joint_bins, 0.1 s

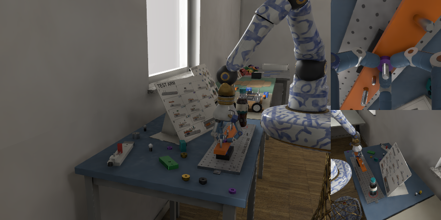R joints -73 38 -38 125 46 31 -1, 344 241 77, 1 0 -100, 100 1 1, 16, tips 0 -17 132, 14 7 132, -14 7 132. Torso joints 582. Base. Camera 154 1239 445, 38 -89 -24, -92 -39 -2

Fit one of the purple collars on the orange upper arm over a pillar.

128 128 128 128 128 128 128 33 128 127 128 128 128 128 128 128 128 128 128 128 128
